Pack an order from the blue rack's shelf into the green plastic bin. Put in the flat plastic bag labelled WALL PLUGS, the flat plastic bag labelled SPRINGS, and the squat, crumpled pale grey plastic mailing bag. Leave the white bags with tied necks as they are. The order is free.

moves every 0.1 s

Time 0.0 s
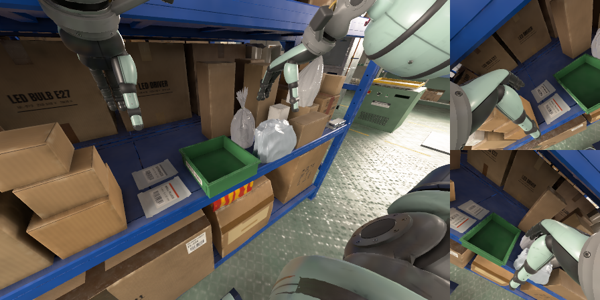C534 R534532355501600501443500582096t515488623i521606624m504606625r487607622e618519302 L456527320500600500556500417096t515512623i521394624m504394625r487393622e408492246

R502500498 L500500499
R503500500 L501500499
R504500508501499502500
R506501521503497504500e495506511
R511504535505496505500e495517516
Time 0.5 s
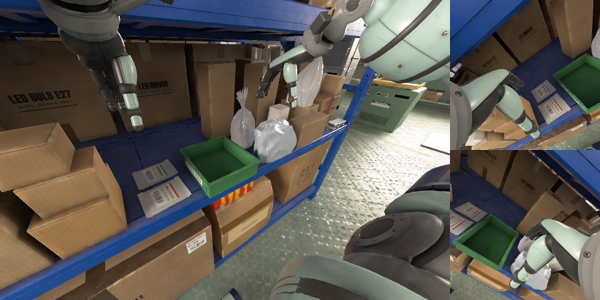C534 R535532360498600503441497581096t515488623i521606624m504606625r487607622e617522305 L456527320500600500556500417096t515512623i521394624m504394625r487393622e408492246

R518510547506496506500e495525517 L501499499
R525518554506497507500e495532516
R530527554506499505500
R534533550506501503500
R535536543506501502500e498522503 Le499506505
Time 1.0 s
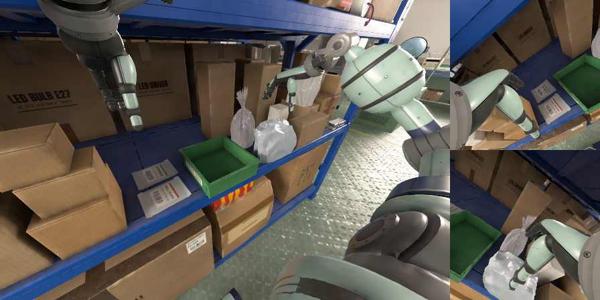C534 R548545391487598513439482577096t515488623i521606624m504606625r487607622e615545313 L456527320500600500556500417096t515512623i521394624m504394625r487393622e407492246

R530534531504502500500e501513498
R521525518503502499500
R510510506
R503502499
hold
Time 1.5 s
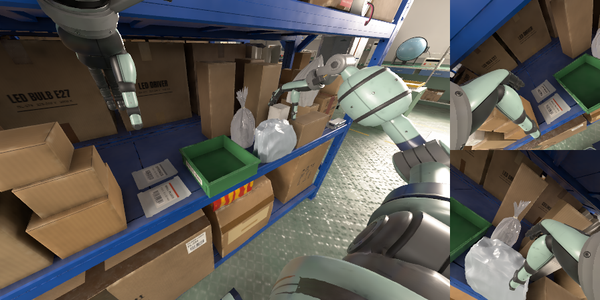C534 R555554400487598517441479578096t515488623i521606624m504606625r487607622e614554313 L456527320500600500556500417096t515512623i521394624m504394625r487393622e408492246

hold
hold
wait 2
R501498494
hold
hold
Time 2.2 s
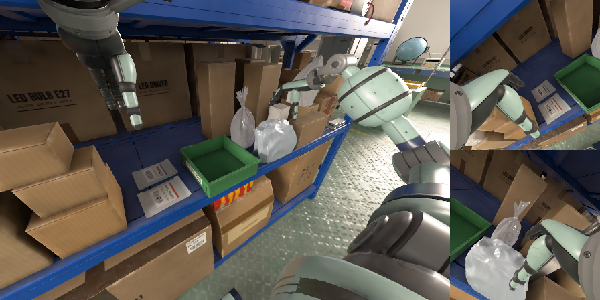C534 R556553399488598517441479578096t515488623i521606624m504606625r487607622e614554313 L456527320500600500556500417096t515512623i521394624m504394625r487393622e408492246

hold
R500503497
R500513499500500500500
R499529502500501500500
R498542504500501500500
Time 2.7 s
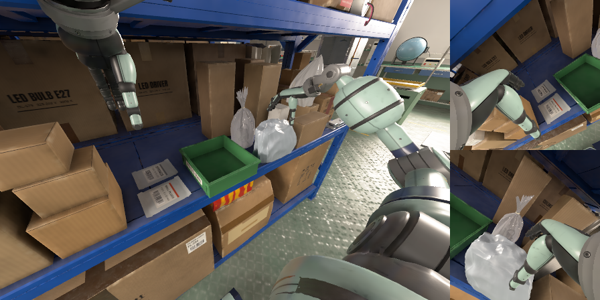C534 R555559401488598517442479579096t515488623i521606624m504606625r487607622e613558313 L456527320500600500556500417096t515512623i521394624m504394625r487393622e408492246

R498546504500501500500e494521500
R498538502500501500500e494518500
R497522499e496507502
Re498497504
R500501497
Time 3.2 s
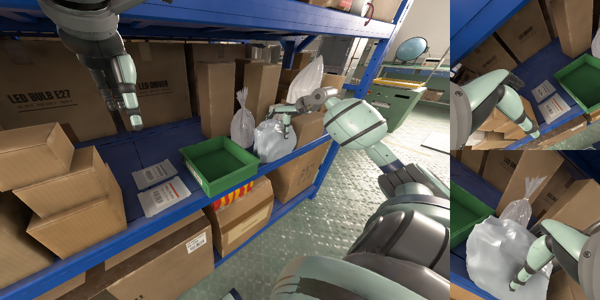C534 R554575402488598517443480580096t515487623i521606624m504606625r487607622e612569311 L456527320500600500556500417096t515512623i521394624m504394625r487393622e407492246

hold
hold
Rt501502501
hold
R501500498e494500507
Rt501502501e488510509
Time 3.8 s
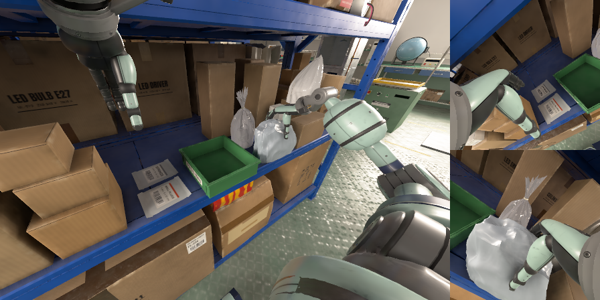C534 R554576403488598517443480580096t515487623i521606624m504606625r487607622e611570311 L456527320500600500556500417096t515512623i521394624m504394625r487393622e407492246

Re484515511
R501501498500500500500e482516511
Re481515511
hold
Rt500502501
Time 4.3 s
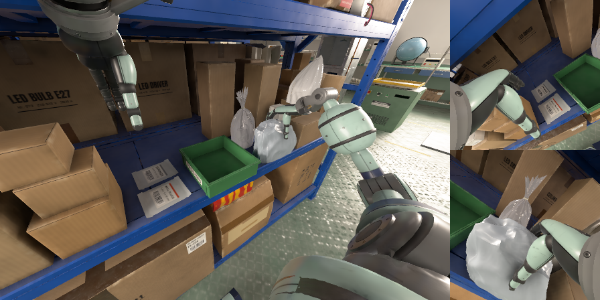C534 R554576403488598517443480580096t515488623i521606624m504606625r487607622e604579314 L456527320500600500556500417096t515512623i521394624m504394625r487393622e407492246

hold
hold
hold
Rt500503501i500498501m500498500r500498500
Rt500505501i500495501m500494500r500494500
Rt500509501i500491501m500491500r500491500
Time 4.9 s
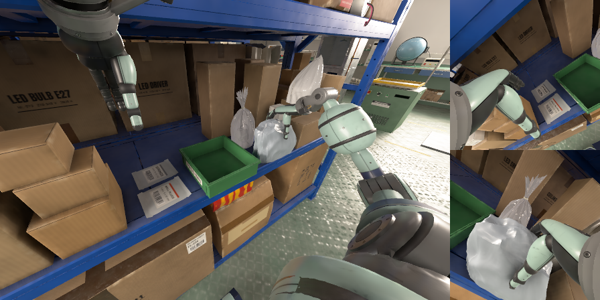C534 R554576403488598517443480580096t515490624i521601625m504602625r488602622e604579314 L456527320500600500556500417096t515512623i521394624m504394625r487393622e407492246

Rt500511501i500490500m500490500r500490500
Rt500512501i500490500m500490500r500490500
Rt500508501i500489500m500489500r500490500
Rt500502501i500487501m500488500r500489500
Ri500486501m500488500r500488500
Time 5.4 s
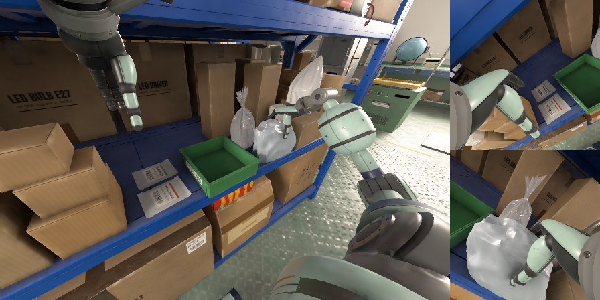C534 R554576403488598517443479580082t515491623i521589625m504587625r488587622e604579314 L456527320500600500556500417096t515512623i521394624m504394625r487393622e407492246

Ri500487500m500488500r500488500
Ri500501500m500495500r500496500
Rt500516503i500498500m500499500r500498500
Rt500524503i500494500m500498499r500498500
R500498498t500526503i500489500m500495499
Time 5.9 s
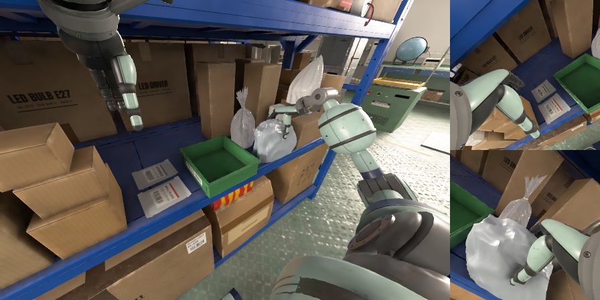C534 R554576403488598517443479580075t516495624i521586626m504584625r487584622e604579314 L456527320500600500556500417096t515512623i521394624m504394625r487393622e407492246

R499491497t500523502r500498500e495494509
R498482496
R496472494i500492499
R491464491500501501500
R481463485t500519501
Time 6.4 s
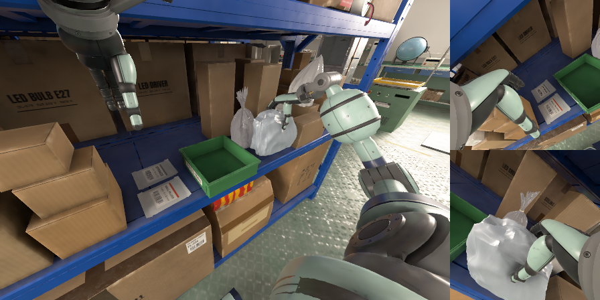C534 R550563400488598517444479580071t516498625i521584625m504583625r487584622e604572317 L456527320500600500556500417096t515512623i521394624m504394625r487393622e407492246

R473469481500500501500i500492500
R466479477501500502500t500519501m500495499e490489513
R461488474501501502500e486497513
R459493472e484499514
R459494473e479500517
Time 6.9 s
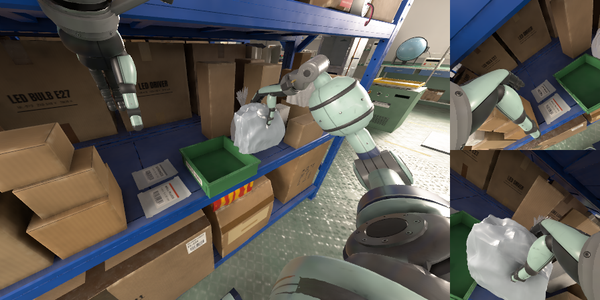C534 R529554388487598518445478580070t516499625i521584626m504583625r487584622e602567322 L456527320500600500556500417096t515512623i521394624m504394625r487393622e407492246

R459495474500501501500
R458495476500501502500
R456496480
R454496487501500502500
R454497497502499501500
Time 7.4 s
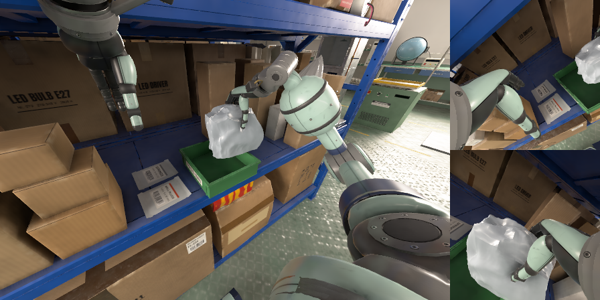C534 R505552378485597519446476581070t516499625i521584626m504583625r487584622e587567332 L456527320500600500556500417096t515512623i521394624m504394625r487393622e407492246

R454499505503499501500
R458500512503499501500
R465500515503499501500
R474500513
R483500508502499501500
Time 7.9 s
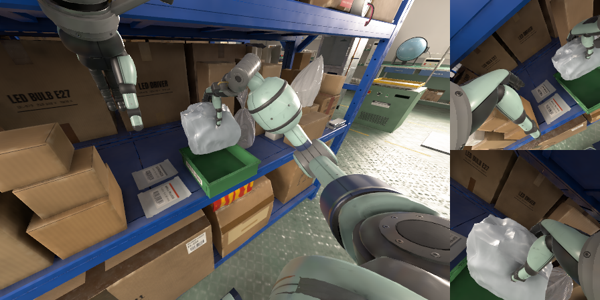C534 R485552385484596523445472579069t516499625i521584626m504583625r487584622e568568339 L456527320500600500556500417096t515512623i521394624m504394625r487393622e408492246

R492499503
hold
hold
R502499498500500501500
hold
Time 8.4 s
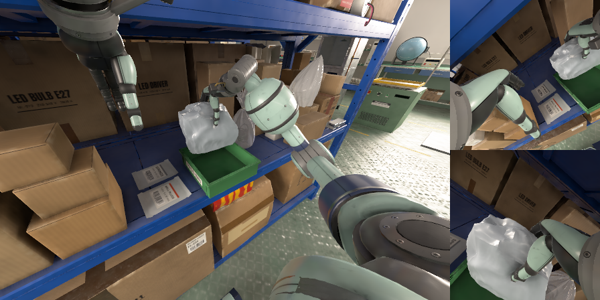C534 R484552386483596524445471578069t516499625i521584626m504583625r487584622e566569339 L456527320500600500556500417096t515512623i521394624m504394625r487393622e407492246

R501501499 L499500495
R500507500499499500500 L493500485
R500515501499499499500 L486501474
R500521501498499498500 L480502464
R499525501498498498500 L477502458
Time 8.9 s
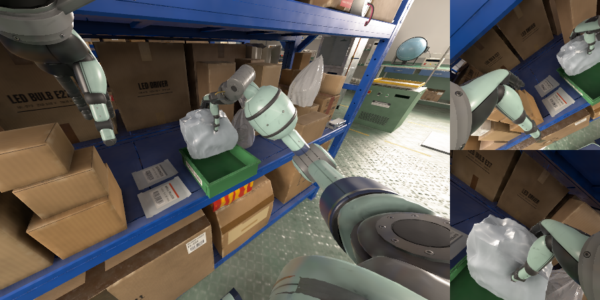C534 R483560386485597521443474578069t516499625i521584626m504583625r487584622e567571338 L449528308500600501556501417096t515512623i521394624m504394625r487393622e400493238

R499527502498498499500 L476502457e470509468
R500528502497498499500 L475502456
R501523502498498499500 L475502456
R500518502498499499500 L476502457
R500513501499499499500 L477502459
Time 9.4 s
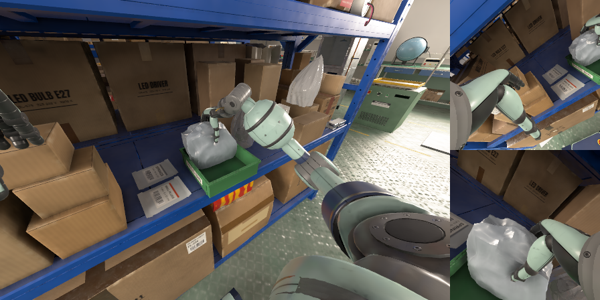C534 R482573388486598516440479577069t516499625i521584626m504583625r487584622e570577335 L435530285500600501556501417096t515512623i521394624m504394625r487393622e385497218

R501508500 L479502463
R502504499500500500500 L484501469
R501502499 L489500478
R501502500 L495500489
hold
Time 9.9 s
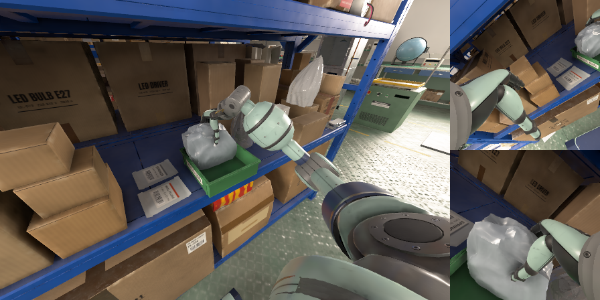C534 R483574388486598516440479577069t516499625i521584626m504583625r487585622e570577335 L428530273500600501556501417096t515512623i521394624m504394625r487393622e378502204

hold
L501499500500500500500
R501499499
hold
hold
hold
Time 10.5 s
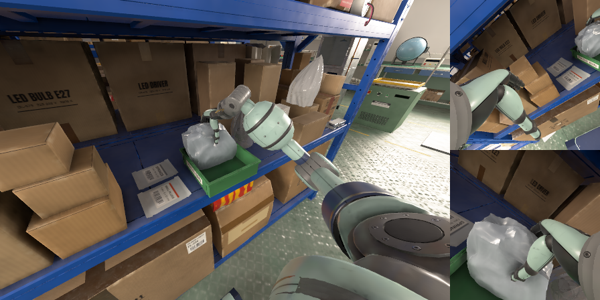C534 R483574388487598516439479577069t516499625i521584626m504583625r487585622e570577335 L428530273500600500556501417096t515512623i521394624m504394625r487393622e378502204

hold
R501499499
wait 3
R501500499i500493500m500496500r500498500
Rt499508501i500502501m500504501r500505501
Rt499496500i500515501m500516501r500513500
Rt499489498i500518499m500521500r500517499
Rt499490498i500515497m500518499
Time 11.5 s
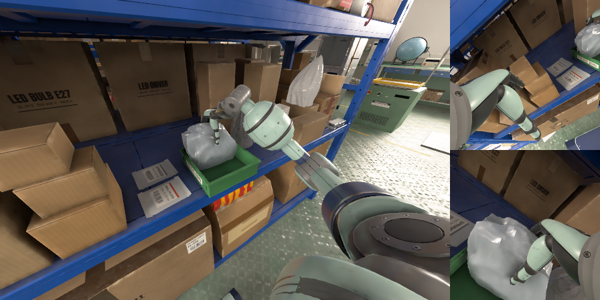C534 R483573388487598516440479577092t516492624i521600626m504598626r487597622e570577335 L428530273500600501556501417096t515512623i521394624m504394625r487393622e378502204

Rt499493498i500509497m500509499r500509499
Rt499497499i500503499m500502499
Rt500501500i500499500
Ri500498501
hold
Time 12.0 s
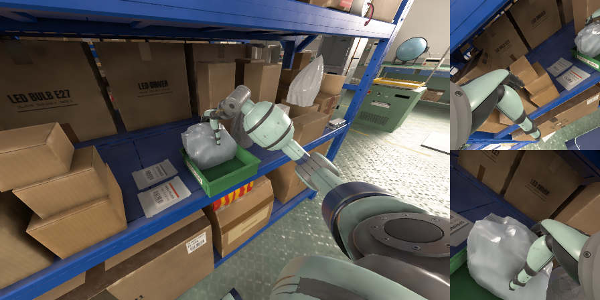C534 R483574388487598516439479577096t515488623i521606624m504606625r487606621e570577335 L428530273500600500556501417096t515512623i521394624m504394625r487393622e378502204

hold
hold
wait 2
R501491498501500501500
R502481496502500501500
R503469494503500502500
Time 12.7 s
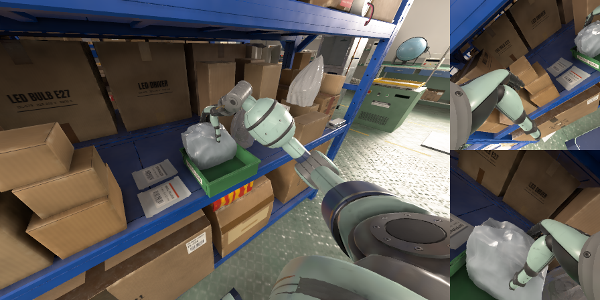C534 R483569387486597518440477576096t515488623i521606624m504606625r487606621e570576336 L428530273500600500556500417096t515512623i521394624m504394625r487393622e378502204

R502461491504500503500
R493462482503499503500
R483470472500499502500
R473485465497499500500
R467499461495498499500
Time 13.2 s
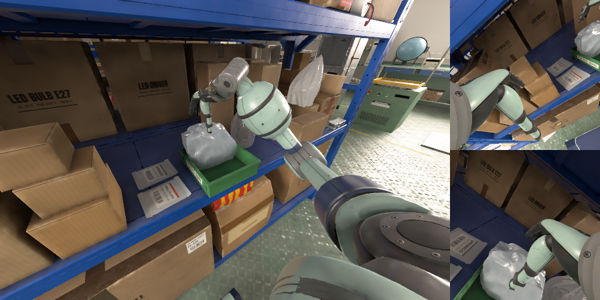C534 R474555374482597518439474575096t515488623i521606624m504607625r487606621e561570340 L428530273500600500556501417096t515512623i521394624m504394625r487393622e378502204

R466505460494498499500
R467506461494499499500
R467509460494499498500
R468513461495498497500e470499500
R472523464495499497500e479500499
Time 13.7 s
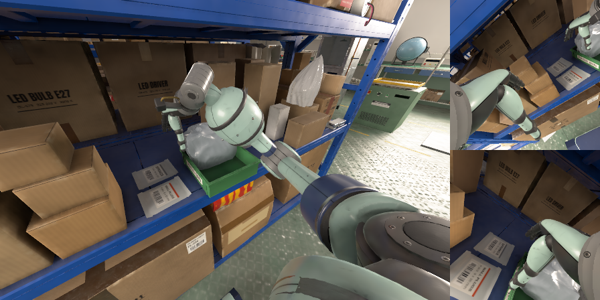C534 R457561353486599508437484576096t515488623i521606624m504607625r487606621e543571340 L428530273500600500556500417096t515512623i521394624m504394625r487393622e378502204

R478532469495499496500e482510495
R483540472494499495500e484518492
R487544476495500495500
R489547480496500495500
R491547483496500496500
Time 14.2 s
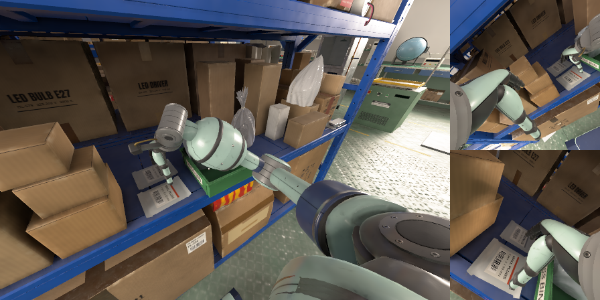C534 R449584340495600499435497576096t515488623i521606624m504607625r487606621e537579337 L428530273500600500556500417096t515512623i521394624m504394625r487393622e378502204

R495543488498500497500
R498535493499500498500
R500526496
R500518498
R500509499
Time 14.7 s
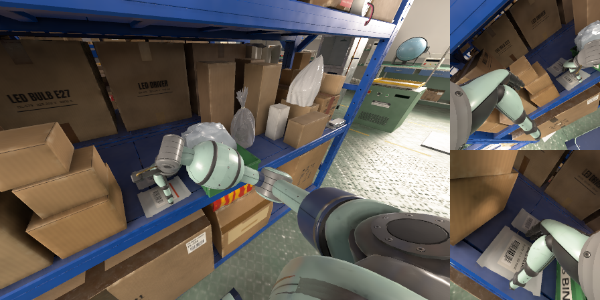C534 R447600337497600497435500576096t515488623i521606624m504607625r487606621e539588332 L428530273500600500556500417096t515512623i521394624m504394625r487393622e378502204

hold
R501499499
hold
hold
hold
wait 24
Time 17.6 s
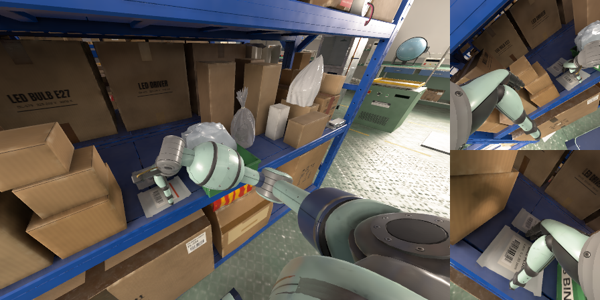C534 R447600337497600497435500576096t515488623i521606624m504607625r487606621e539588332 L428530273500600500556500417096t515512623i521394624m504394625r487393622e378502204

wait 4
R500501499
R500503500
R499504500
R499504500
R500504500
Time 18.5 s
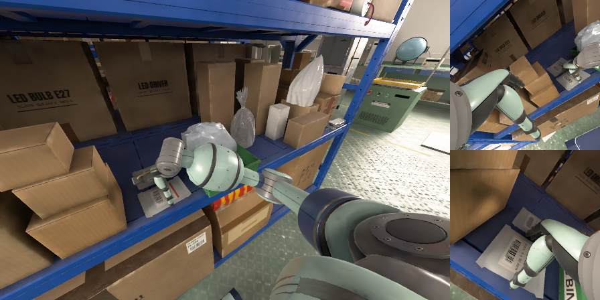C534 R447602338497600497435500576096t515488623i521606624m504607625r487606621e539589332 L428530273500600500556500417096t515512623i521394624m504394625r487393622e378502204

R500504499
R501505499
R501505499
R501499499 L501500499
Rm501500501
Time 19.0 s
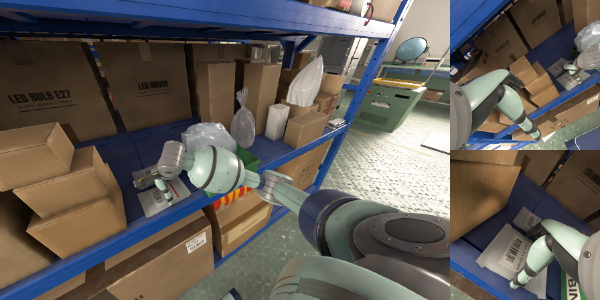C534 R447603338497600498435499576096t515488623i521606624m504607625r487606621e540590331 L428530273500600501556501417096t515512623i521394624m504394625r487393622e378502204

hold
hold
hold
hold
R500498499m500499500
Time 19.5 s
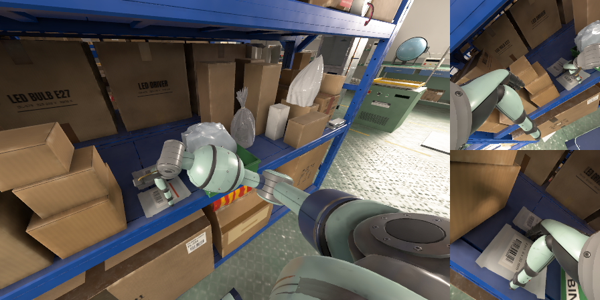C534 R447603338497600497436500576096t515488623i521606624m504607625r487606621e540590331 L428530273500600500556501417096t515512623i521394624m504394625r487393622e378502204

hold
R501498499
hold
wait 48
Rt500509502i500498501m500498500r500497500
Rt500511502i500495501m500495500r500494500
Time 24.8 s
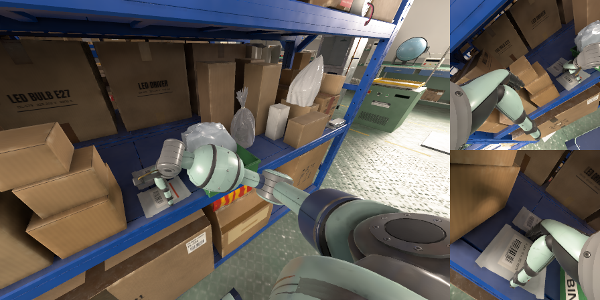C534 R447602338497600497435500576096t515493624i521604625m504605625r487604621e540590331 L428530273500600500556500417096t515512623i521394624m504394625r487393622e378502204

Rm500495500r500494500
Rt500506500i500497500m500495500r500494500
Rt500504500m500495500r500494500
Rt500504500m500495500r500494500
Rt500505500m500495500r500494500
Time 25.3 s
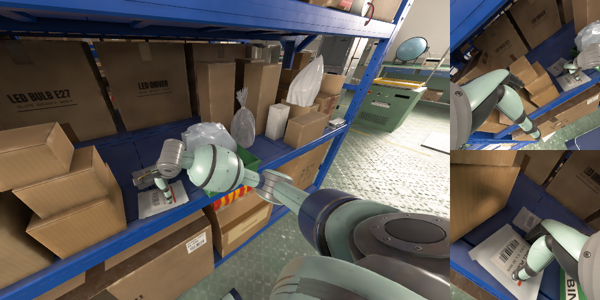C534 R447602338497600497435500576079t515502625i521596627m504596625r487594621e540590331 L428530273500600500556500417096t515512623i521394624m504394625r487393622e378502204

Rt500505500m500495500r500494500
Rt500504500i500504498m500495500r500494500
Rt500504500i500508498m500495500r500494500
Rt500504500m500495500r500494500
Rt500504500m500495500r500495500
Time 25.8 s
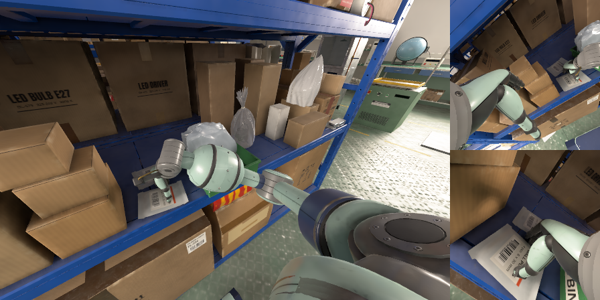C534 R447602338497600497435500576071t515509625i521602625m504588625r487584621e540590331 L428530273500600500556500417096t515512623i521394624m504394625r487393622e378502204

Rt500504500m500495500r500495500
Rt500504500m500495500r500495500
Rm500495500r500495500
Rt500503500m500495500r500495500
Rt500503500m500495500r500495500
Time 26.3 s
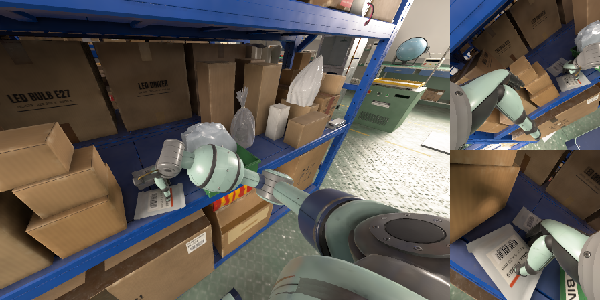C534 R447602338497600497435500576063t515514625i521603625m504581625r487576621e540590331 L428530273500600500556500417096t515512623i521394624m504394625r487393622e378502204

Rm500495500r500495500
Rt500503500m500495500r500495500
Rm500495500r500496500
Rt500503500m500495500r500496500
Rt500503500m500495500r500496500
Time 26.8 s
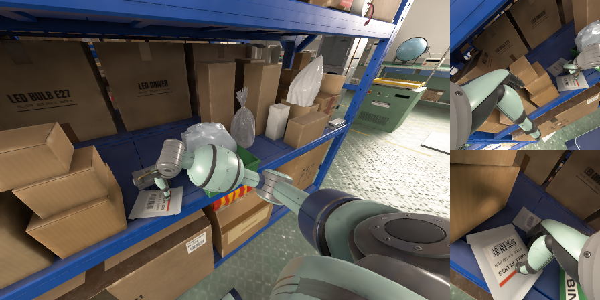C534 R447602338497600497435500576055t515518625i521603625m505573625r487569621e540590331 L428530273500600500556500417096t515512623i521394624m504394625r487393622e378502204

Rt500503500m499495500r500496500
Rt500503500m499495500r500496500
Rt500503500m500495500r500496500
Rt500503500m500495500r500496500
Rt500504500m500495500r500496500
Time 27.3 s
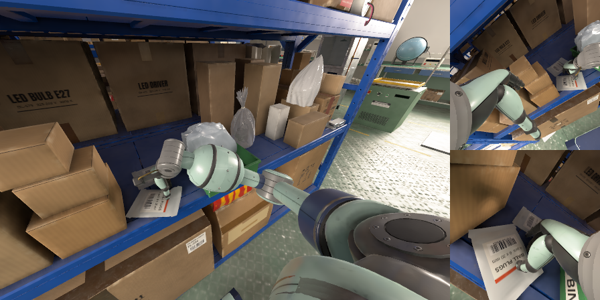C534 R447602338497600497435500576047t515522625i521603625m504565626r487563621e540590331 L428530273500600500556500417096t515512623i521394624m504394625r487393622e378502204

Rm500495500r500496500
Rt500504500m500494500r500496500
Rt500504500m500494500r500496500
Rt499505500m500494500r500496500
Rt499505500m500493499r500495500
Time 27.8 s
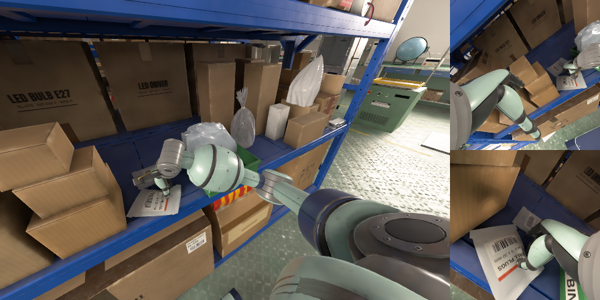C534 R447602338497600497435500576038t515527625i521603625m504557626r487556621e540590331 L428530273500600500556500417096t515512623i521394624m504394625r487393622e378502204

Rt500505500m500493499r500495500
Rt500505500m500493499r500495500
Rt500506499m500494499r500495500
Rt500506499m501493499r500495500
Rt500506499
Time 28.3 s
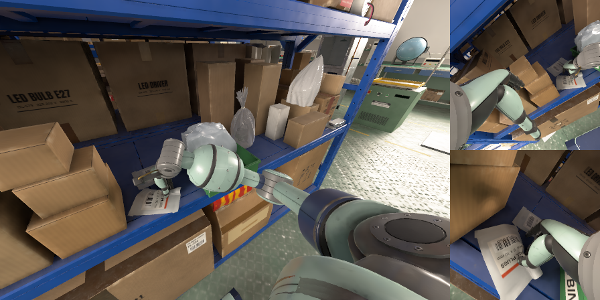C534 R447602338497600497435500576031t515531625i521603625m504551627r487548622e540590331 L428530273500600500556500417096t515512623i521394624m504394625r487393622e378502204

Rt500502499m501497498r499505501
Rt500507498i500497501m500496497r500522500
Rt500509497i500496501m500495497
R500497499t500508498i500496501
R500490499500500501500
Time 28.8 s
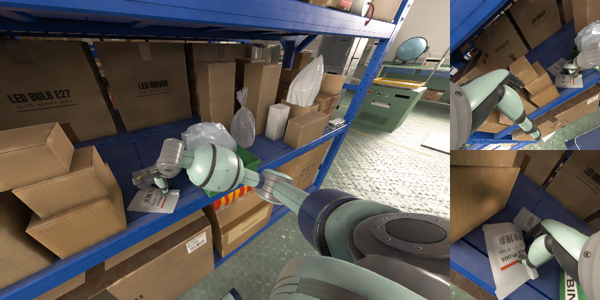C534 R447602338497600497435500576025t516535624i521599626m503551627r487569622e540589331 L428530273500600500556500417096t515512623i521394624m504394625r487393622e378502204

R501481499501499501500
R501471499501499501500
R502464500501500501500
R506457502501500502500
R513456505501500502500e501476512
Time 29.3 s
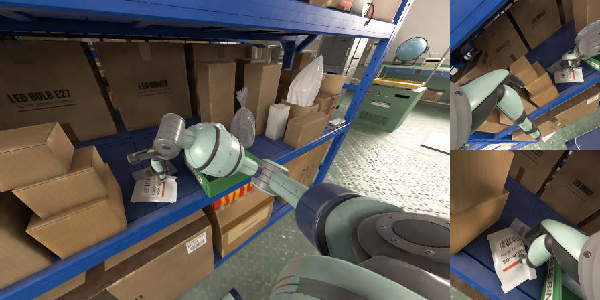C534 R448586339495600499435498576024t517536624i521599626m503551627r487570622e536583335 L428530273500600500556500417096t515512623i521394624m504394625r487393622e378502204

R525461510501501502500e519471515
R535472514501501502500e537471514
R541482517502502502500e546479509
R544490519502502502500e549489502
R545495520501502501500e546497496
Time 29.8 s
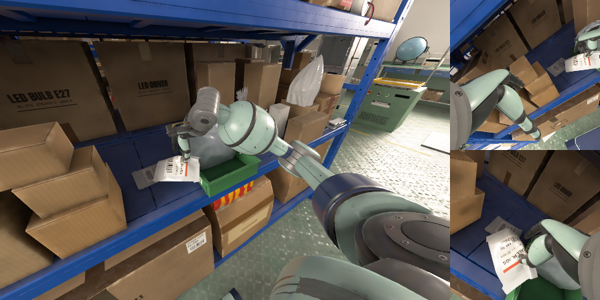C534 R468573348491600502437493577024t517536624i521599626m503551627r487570622e557570340 L428530273500600500556500417096t515512623i521394624m504394625r487393622e378502204

R544497521501502500500
R544499522501503499500
R542500521501503499500
R539500520501503499500
R535501518501502499500
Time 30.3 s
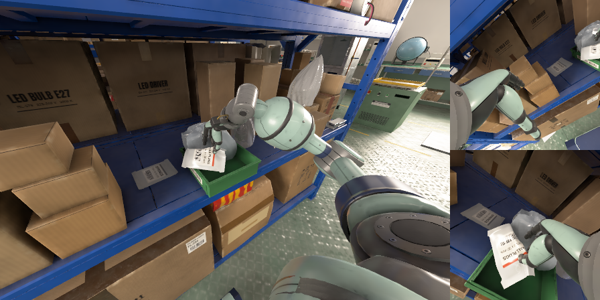C534 R490573361493600504441492580024t517536624i521599626m503551627r487570622e581567335 L428530273500600500556500417096t515512623i521394624m504394625r487393622e378502204

R527501514501502499500
R520501511
R510500505500501499500
R503500501
hold
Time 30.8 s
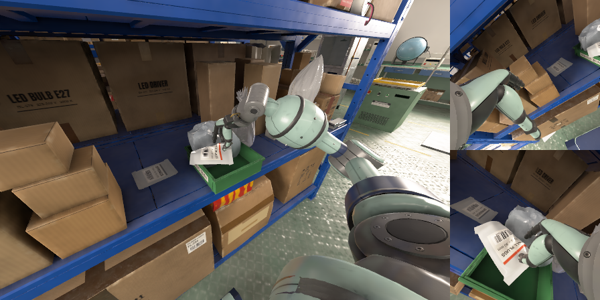C534 R497574365494600505442493581021t517538623i521599626m504549626r487570622e590564331 L428530273500600500556500417096t515512623i521394624m504394625r487393622e378502204

hold
hold
L501499499
hold
hold
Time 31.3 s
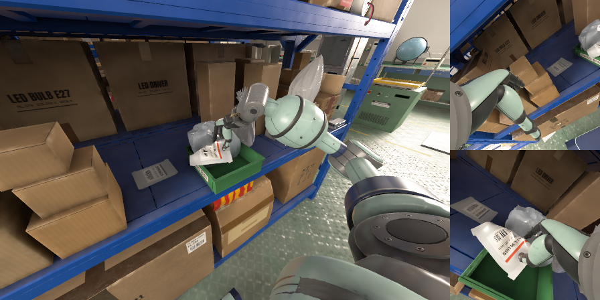C534 R497574365494600505442493581019t517539623i521599626m504548625r487570622e589564331 L428530273500600500556501417096t515512623i521394624m504394625r487393622e378502204

hold
hold
hold
hold
hold
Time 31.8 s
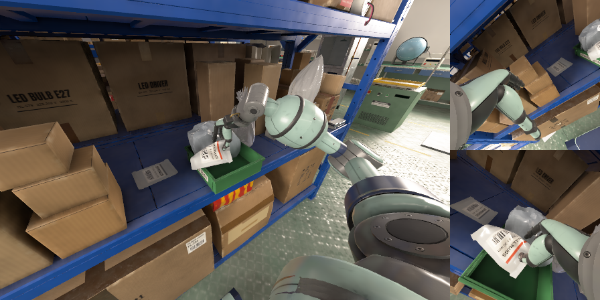C534 R497574365494600505442492581019t517539623i521599626m504547625r487570622e589564331 L428530273500600500556500417096t515512623i521394624m504394625r487393622e378502204

hold
hold
hold
hold
hold
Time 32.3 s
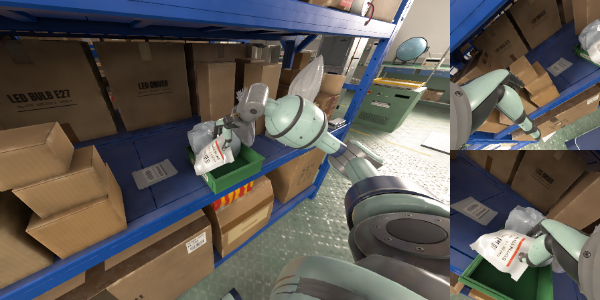C534 R497574365494600505442493581019t517539623i521599626m504548625r487570622e589564331 L428530273500600500556500417096t515512623i521394624m504394625r487393622e378502204

hold
hold
hold
hold
hold
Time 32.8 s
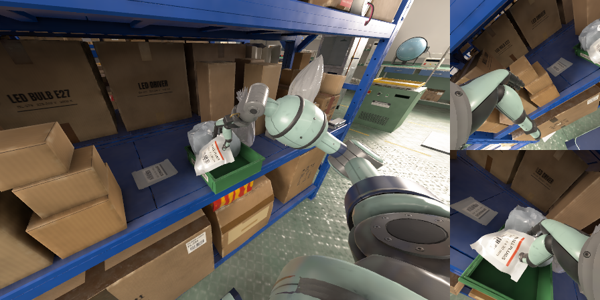C534 R497574365494600505442493581018t516540623i521599626m504547625r487570622e589564331 L428530273500600500556500417096t515512623i521394624m504394625r487393622e378502204

hold
hold
hold
hold
hold
